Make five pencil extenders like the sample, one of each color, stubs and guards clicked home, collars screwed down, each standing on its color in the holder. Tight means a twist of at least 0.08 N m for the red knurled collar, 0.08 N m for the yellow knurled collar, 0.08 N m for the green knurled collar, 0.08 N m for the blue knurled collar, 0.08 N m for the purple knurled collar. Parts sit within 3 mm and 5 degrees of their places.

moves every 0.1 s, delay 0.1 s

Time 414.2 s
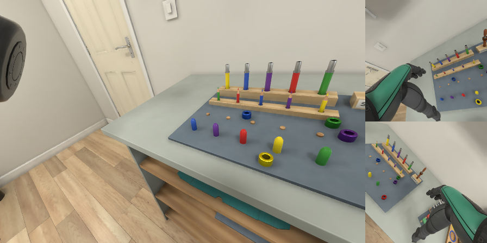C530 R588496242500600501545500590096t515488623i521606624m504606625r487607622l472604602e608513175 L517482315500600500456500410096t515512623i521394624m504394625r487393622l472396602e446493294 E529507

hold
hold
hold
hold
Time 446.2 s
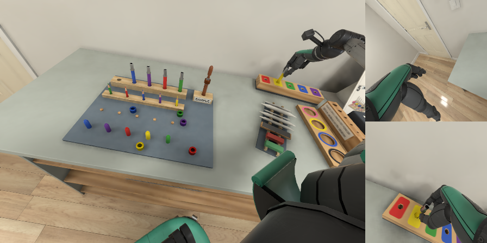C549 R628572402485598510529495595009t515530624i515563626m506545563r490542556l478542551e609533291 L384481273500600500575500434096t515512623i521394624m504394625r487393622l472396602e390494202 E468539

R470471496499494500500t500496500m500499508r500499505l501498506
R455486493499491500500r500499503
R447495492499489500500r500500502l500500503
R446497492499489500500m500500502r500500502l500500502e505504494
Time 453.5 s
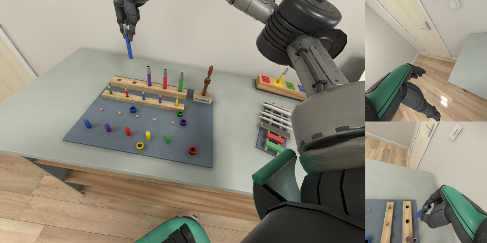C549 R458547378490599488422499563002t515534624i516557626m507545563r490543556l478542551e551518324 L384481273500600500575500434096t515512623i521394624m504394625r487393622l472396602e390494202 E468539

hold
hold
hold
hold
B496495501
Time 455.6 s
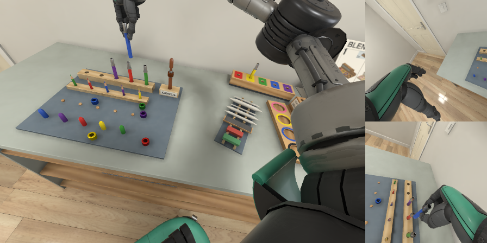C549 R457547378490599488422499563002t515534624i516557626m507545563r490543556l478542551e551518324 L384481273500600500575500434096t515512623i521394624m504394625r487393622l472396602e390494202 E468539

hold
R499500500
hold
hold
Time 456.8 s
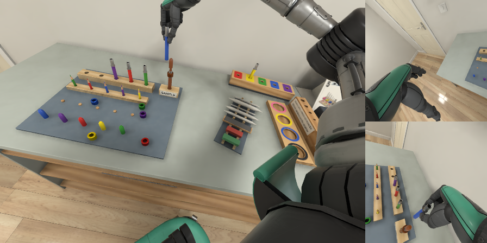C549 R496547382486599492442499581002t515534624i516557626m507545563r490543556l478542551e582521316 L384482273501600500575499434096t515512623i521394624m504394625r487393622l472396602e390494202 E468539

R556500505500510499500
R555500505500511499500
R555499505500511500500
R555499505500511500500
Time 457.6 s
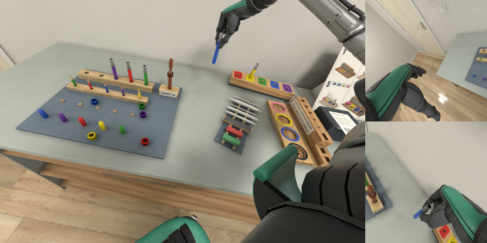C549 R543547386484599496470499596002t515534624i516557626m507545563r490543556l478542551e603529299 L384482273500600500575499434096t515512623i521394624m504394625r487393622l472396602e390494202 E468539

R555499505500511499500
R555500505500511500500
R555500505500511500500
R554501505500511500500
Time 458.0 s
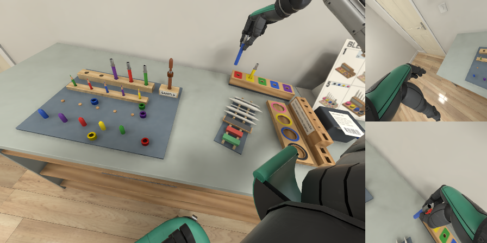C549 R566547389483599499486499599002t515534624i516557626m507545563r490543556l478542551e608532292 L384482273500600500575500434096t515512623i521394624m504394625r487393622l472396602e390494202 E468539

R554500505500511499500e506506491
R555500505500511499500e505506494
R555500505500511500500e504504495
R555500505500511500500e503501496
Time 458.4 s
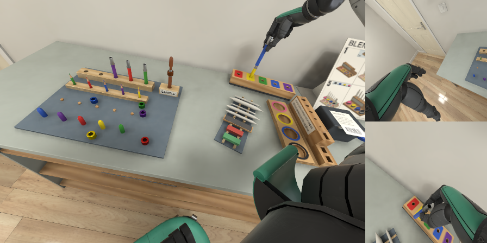C549 R589547391483599501502499600002t515534624i516557626m507545563r490543556l478542551e611533288 L384481273500600500575500434096t515512623i521394624m504394625r487393622l472396602e391494202 E468539

R555501504500511499500t502510497e502500499
R555502504500511499500e500500501
R554502505500511499500e499498504
R552503505500511500500e498496506
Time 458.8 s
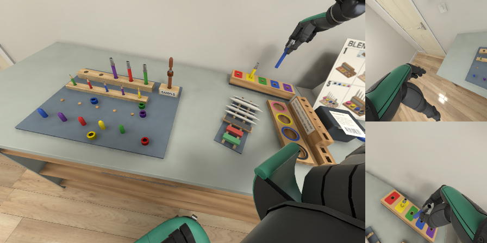C549 R613548393484599503518500598002t516534624i516557626m507545563r490543556l478542551e610533289 L384481273500600500575500434096t515512623i521394624m504394625r487393622l472396602e391494202 E468539

R544503504501511500500e497497505
R533504503501510499500
R517502502500507499500
hold
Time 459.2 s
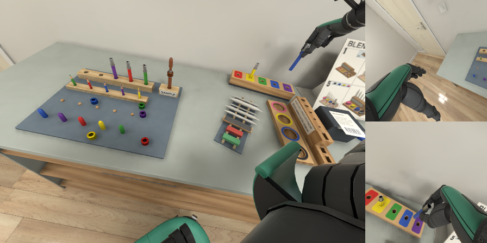C549 R627550394484598506531500595002t516534624i516557626m507545563r490543556l478542551e609532291 L384481273500600500575500434096t515512623i521394624m504394625r487393622l472396602e390494202 E468539

hold
hold
R497511500
R494523501501500500500
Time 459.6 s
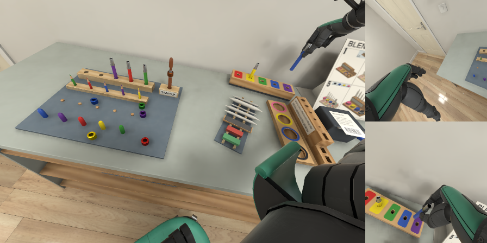C549 R626551394484599506532499595002t516534624i516557626m507545563r490543556l478542551e610532290 L384481273500600500575500434096t515512623i521394624m504394625r487393622l472396602e391494202 E468539

R493528502
R493527502501500501500
R492527502
R493525501501500501500
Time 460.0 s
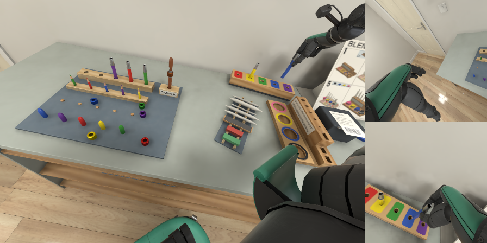C549 R623563395484598507532499595002t516534624i516557626m507545563r490543556l478542551e612534287 L384481273500600500575500434096t515512623i521394624m504394625r487393622l472396602e391494202 E468539

R496518500
R499511500
R500506500
R500504500501499500500
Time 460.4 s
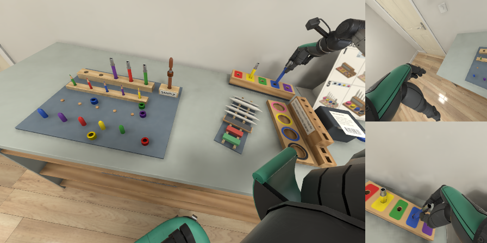C549 R622569396483598508532498595002t516534624i516557626m507545563r490543556l478542551e612535285 L384481273500600500575500434096t515512623i521394624m504394625r487393622l472396602e390494202 E468539

R501504500
R501504501
R501505500
R499505500e500504500 Le500499500
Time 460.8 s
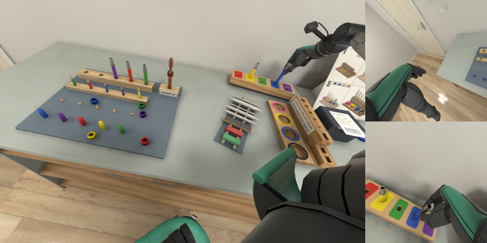C549 R623571396483598508531497595002t516534624i516557626m507545563r490543556l478542551e612535285 L384481273500600500575500434096t515512623i521394624m504394625r487393622l472396602e390494202 E468539

R499503499
hold
hold
R500500500
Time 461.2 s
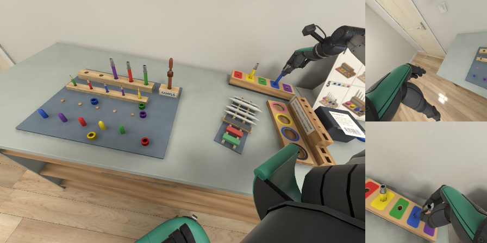C549 R622572396483598508531497595002t516534624i516557626m507545563r490543556l478542551e612536285 L384481273500600500575500434096t515512623i521394624m504394625r487393622l472396602e390494202 E468539

R500501500
R500506500
R500511500
R500514500
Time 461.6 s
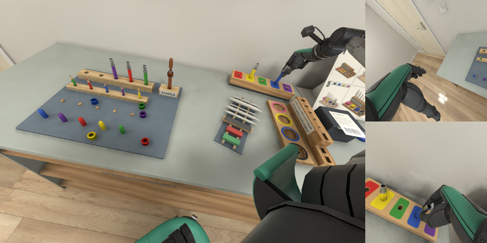C549 R622575396483598508531497595002t516534624i516557626m507545563r490543556l478542551e613537285 L384481273500600500575500434096t515512623i521394624m504394625r487393622l472396602e390494202 E468539

R500514499
R500510500
R500506500
hold
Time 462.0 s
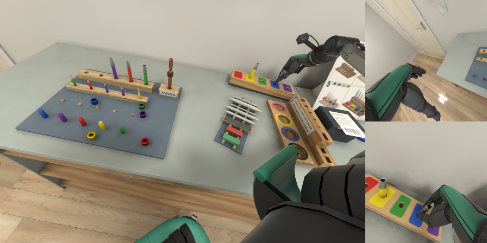C549 R622579396483598508531497595002t516534624i516557626m507545563r490543556l478542551e613537285 L384481273500600500575500434096t515512623i521394624m504394625r487393622l472396602e390494202 E468539

hold
R500499499t500507498i501492497
R500498499t500502499i500497499
R501497500t500499500i500501500
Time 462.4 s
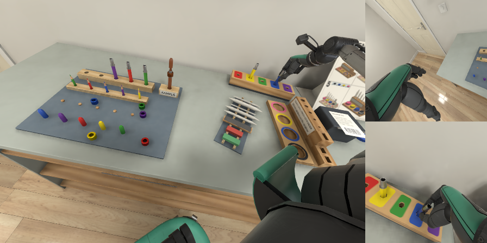C549 R622579396483598508531497595003t516534624i516558626m507545563r490543556l478542551e613537284 L384481273500600500575500434096t515512623i521394624m504394625r487393622l472396602e390494202 E468539

R501495500t500499500i500501500
R500491500t500498500i500502500
R498485500i500502500
R494472500500499500500t500495500i499507500m500500502r500499501l500499501
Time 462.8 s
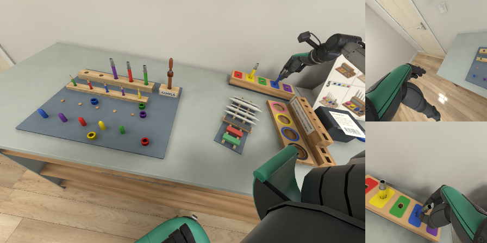C549 R622576396483598508531497595007t515531624i516560626m507545563r490543556l478542551e613536285 L384481273500600500575500434096t515512623i521394624m504394625r487393622l472396602e390494202 E468539

R486462499500498500500t500493500i499508499r500500503l500500503
R470468498500495500500t500495500m500499507r500499504l500499504
R454482497499491500500t500498500i500503500m500499504r500497505l501498506
R446491496499490500500m500497505r500498506
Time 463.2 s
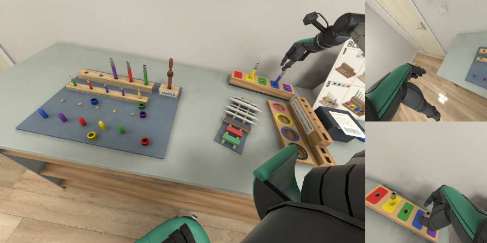C549 R610564395483598507524497597015t515526624i515568625m507544568r490542560l478541555e613535285 L384481273500600500575500434096t515512623i521394624m504394625r487393622l472396602e390494202 E468539

R444493496500490500500m499499504r500500504l501500502e499501501
R444493496500490500500r500501503l500500502e498501503
R445493496499490500500r500500502e496499506
R445493496499490500500m500501502e495496508
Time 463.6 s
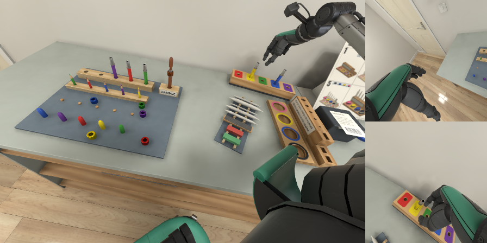C549 R587560393483598504510497599015t515526624i515568626m506542572r490541565l478540559e612535286 L384481273500600500575500434096t515512623i521394624m504394625r487393622l472396602e391494202 E468539

R445495495500489500500e494495510
R444495496500489501500r500499501e493495512
R444496496500490501500m500501501
R444496496499490500500
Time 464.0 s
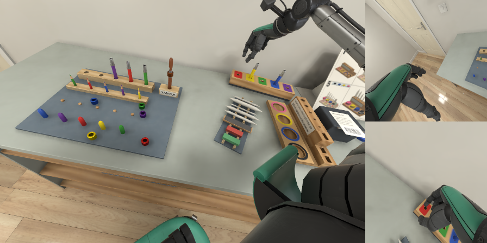C549 R563558392482598502495497600015t515526624i515568626m506543573r490540566l478539559e609533292 L384481273500600500575500434096t515512623i521394624m504394625r487393622l472396602e390494202 E468539

R445496496500490500500
R445496496500490500500m500500501
R445496495500490500500
R444496496500490500500e481490521
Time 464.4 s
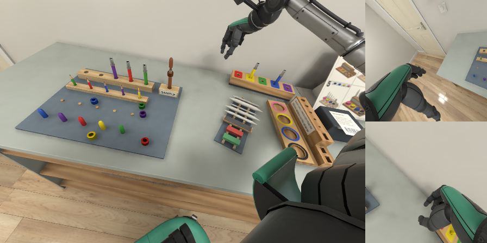C549 R540557390483599499480498598015t515526624i515568626m506543574r490540566l478539559e603530300 L384481273500600500575500434096t515512623i521394624m504394625r487393622l472396602e391494202 E468539

R444497496500490500500e480487522
R445497496500490500500e478487522
R445498496500490500500
R445498496500490500500
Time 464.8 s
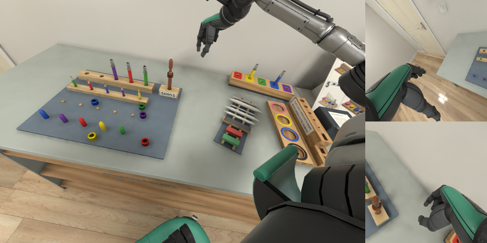C549 R516556388484599496466499594015t515526624i515568626m506543574r490540566l478539559e593525309 L384482273500600500575499434096t515512623i521394624m504394625r487393622l472396602e390495202 E468539

R444498496500490500500
R445498495500490500500
R445499495500490500500e465491518
R444500496501490500500e463492516
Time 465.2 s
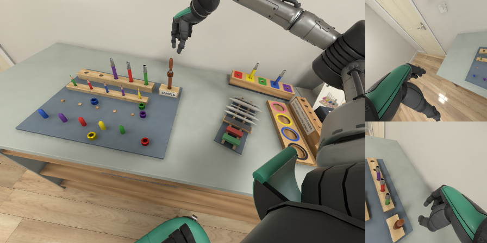C549 R493556386486599493452499588015t515526624i515568626m506543574r490540566l478539559e579522317 L384481273500600500575500434096t515512623i521394624m504394625r487393622l472396602e390494202 E468539

R444501496501490500500e460494515
R444501496500490500500e457495513
R445503495500491500500e457497510
R445504496501491500500e454500508
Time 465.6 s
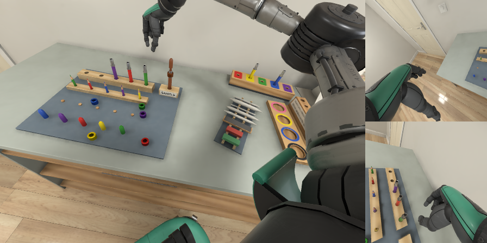C549 R469557384488599491440500580015t515526624i515568626m506543574r490540566l478539559e561520323 L384481273500600500575500434096t515512623i521394624m504394625r487393622l472396602e390494202 E468539

R445506496501490500500e451503506
R446509496500490500500e450506502
R449514496500490500500e449507499
R461516497500490500500e459510497
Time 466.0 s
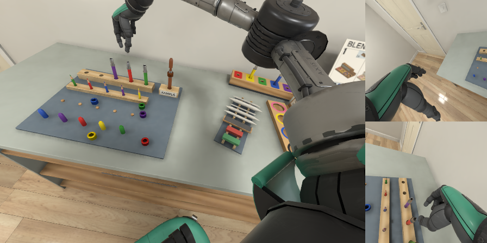C549 R446561382490599489429501570015t515526624i515568626m506543574r490540566l478539559e539521324 L384481273500600500575500434096t515512623i521394624m504394625r487393622l472396602e391494202 E468539

R475518498501491501500
R489512499501495501500
hold
hold
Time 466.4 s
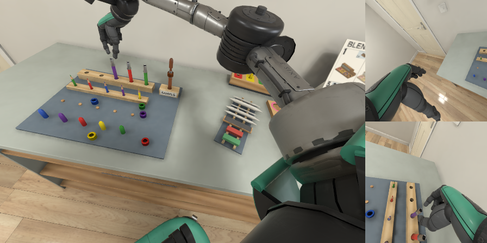C549 R439566382490599488423500564015t515526624i515568626m506543574r490540566l478539559e532525324 L384481273500600500575500434096t515512623i521394624m504394625r487393622l472396602e390494202 E468539

hold
R498508501
R495516502
R496520501
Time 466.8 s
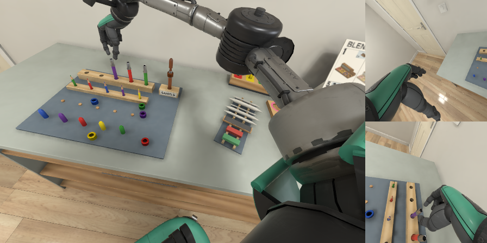C549 R438569382490599489423500564015t515526624i515568626m506543574r490540566l478540559e531527324 L384481273500600500575500434096t515512623i521394624m504394625r487393622l472396602e390494202 E468539

R499520501500500501500
R501520500
R501520500
R500515500
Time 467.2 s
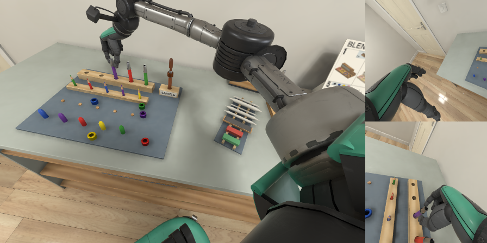C549 R438577383489599489423499564015t515526624i515568626m506543574r490540566l478539559e531531324 L384481273500600500575500434096t515512623i521394624m504394625r487393622l472396602e390494202 E468539

R500510500
hold
hold
R500499499
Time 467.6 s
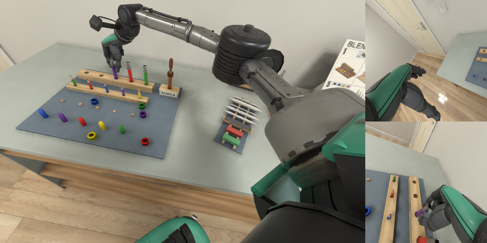C549 R438580383489599489423499564015t515526624i515568626m506543574r490540566l478539559e531532324 L384481273500600500575500434096t515512623i521394624m504394625r487393622l472396602e390494202 E468539

hold
Rt500503500i500496500
Rt500505500i500494500
R499499500i500494500
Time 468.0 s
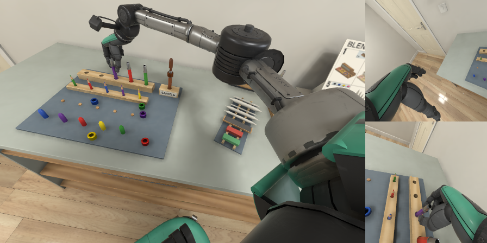C549 R438580382489599489423499564011t515528624i515565626m506543574r490540566l478539559e531532324 L384481273500600500575500434096t515512623i521394624m504394625r487393622l472396602e390494202 E468539

Rt499504500i500494500
Rt500504500i501494500
Rt500504500i501494500
Rt500504500i501493500
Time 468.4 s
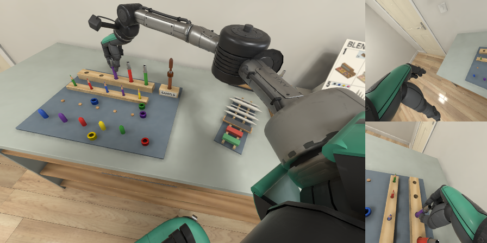C549 R438580382489599489423499564004t515532625i516559626m506543574r490540566l478540559e531532324 L384481273500600500575500434096t515512623i521394624m504394625r487393622l472396602e390494202 E468539

Rt500502500i500496499
Rt501506498i501493497m500500498r500500498l501500499
Rt501511496i502490495m500500497r500500497l501500497
hold
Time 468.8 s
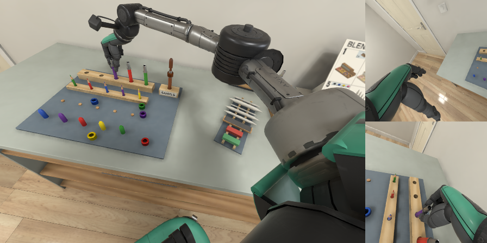C549 R438580382489599489423499564002t515533624i516557626m506544573r490540565l479540558e531532324 L384482273500600500575500434096t515512623i521394624m504394625r487393622l472396602e390494202 E468539

Rt501512497i502489497m500500497r500500497
Rt501511497i501489497m500500497r500500497l501500498
Rm500500497l501501498
Rt501510497i501488496m500500497r500500497l500501498
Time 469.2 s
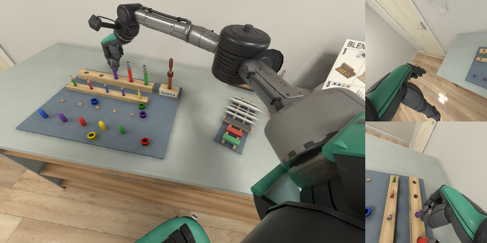C549 R438580382489599489423499564002t515534624i516557626m506544569r490540561l479540555e531532324 L384481273500600500575500434096t515512623i521394624m504394625r487393622l472396602e390494202 E468539

hold
Rm500500497r500500497l500500498
hold
R500496500m500500497r500501498l500501498
R501489500
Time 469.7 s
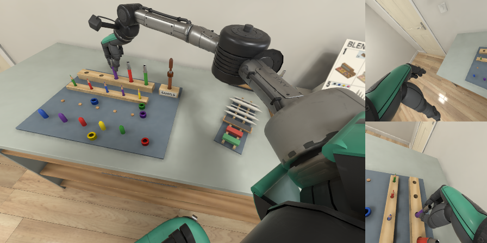C549 R438580383489599489423499564002t515534624i516557626m506544566r490540558l479541552e531532324 L384481273500600500575500434096t515512623i521394624m504394625r487393622l472396602e390494202 E468539

R502470500500501500500e501484500
R505453500500503500500m500501498r499501499l500501499e505475499
R512445500500505500500e510473500
R520447500499507500500e517476500
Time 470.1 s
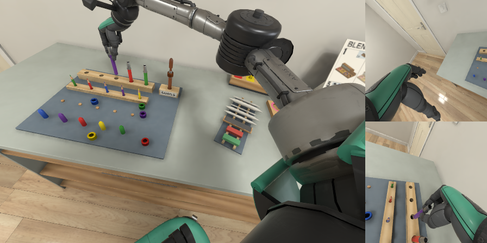C549 R440563383489599489426499567002t515534624i516557626m506545563r490541557l478542551e533524324 L384482273500600500575499434096t515512623i521394624m504394625r487393622l472396602e391494202 E468539

R530452501499508500500r500502499e526476500
R537456501500508500500e532479500
R542461502500508500500
R545464501500508500500
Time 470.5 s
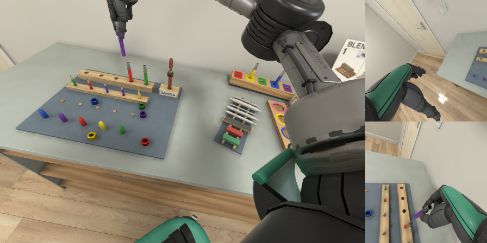C549 R454544383487599490434499575002t515534624i516557626m506545563r490543556l478542551e546515323 L384482273500600500575499434096t515512623i521394624m504394625r487393622l472396602e390494202 E468539

R548469501500508500500
R550472502499508500500
R552475502499508500500e536493492
R553476502499507499500e535495490
